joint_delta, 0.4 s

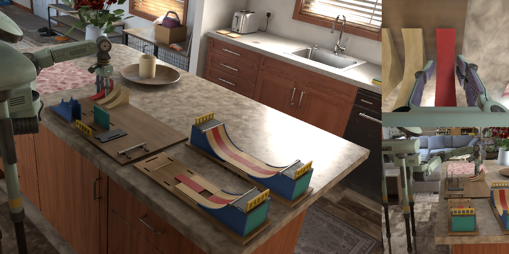R joints -66 105 77 87 75 103 156, 728 190 44, 0 0 -100, 0 100 0, 50. Torso joints 611. Base. Camera -341 -1360 837, 67 58 -46, 69 -71 10

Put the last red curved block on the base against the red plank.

R500500500499500500501456 B500500500
